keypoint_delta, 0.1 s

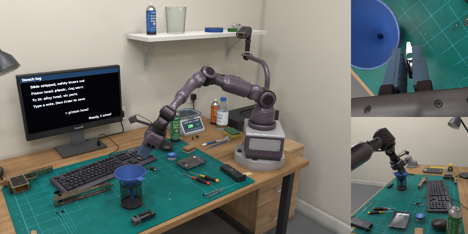R -121 524 1084, -52 85 -4, -10 -1 99, 11. Camera 700, 0 33 94, 100 0 0

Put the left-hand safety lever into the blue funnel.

R475492465510501490505502467
